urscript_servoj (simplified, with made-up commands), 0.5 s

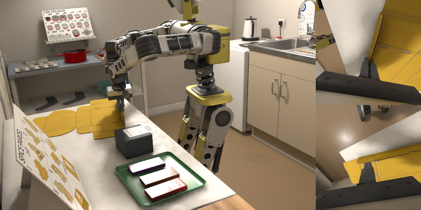R joints 73 52 -78 115 -101 92 66, 398 -201 955, 1 0 -100, 8 100 0, 0. L joints 96 21 -118 98 -81 50 -22, 412 13 901, -3 -26 -97, 100 -6 -2, 3. Torso joints 456. Base. Camera 612 1445 1434, -24 -91 -34, -96 28 -6
right: servoj([1.2692, 0.9059, -1.3683, 2.0021, -1.7620, 1.6087, 1.1511])
right: rq_move(255)
left: servoj([1.6720, 0.3654, -2.0557, 1.7126, -1.4093, 0.8747, -0.3824])
left: rq_move(249)
set_torso([0.456])
set_base([0.000, 0.000, 0.0000])

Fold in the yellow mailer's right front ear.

right: servoj([1.1431, 0.9953, -1.4177, 2.0262, -1.8708, 1.4858, 1.1044])
left: servoj([1.6650, 0.3591, -2.0571, 1.7034, -1.4111, 0.8729, -0.3906])
left: rq_move(255)
set_base([0.000, 0.000, -0.0003])
